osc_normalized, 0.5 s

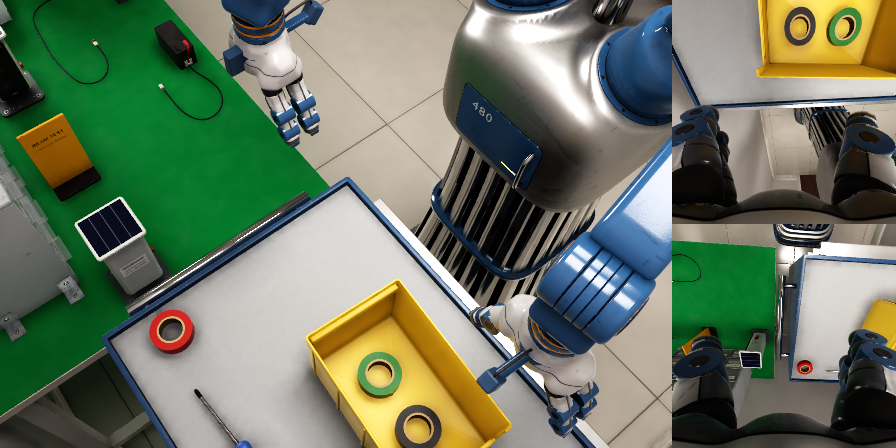R 535 -131 1222, 0 0 -100, 0 100 0, 115, tips 0 -72 116, 15 70 117, -15 70 117. L 508 329 1181, 0 0 -100, 0 -100 0, 115, tips 0 72 116, 15 -71 117, -15 -71 117. Camera 810 370 1913, -29 -37 -88, -79 61 0

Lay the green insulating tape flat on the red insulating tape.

[-0.001, -0.001, -0.274, 0.000, 0.000, 0.000, -1.00, 0.000, 0.000, 0.000, 0.000, 0.000, 0.000, 0.000, 0.000, 0.000, -0.005, -0.002, 0.003, 0.000, 0.000, 0.000, -1.00, 0.000, 0.000, 0.000, 0.000, 0.000, 0.000, 0.000, 0.000, 0.000]
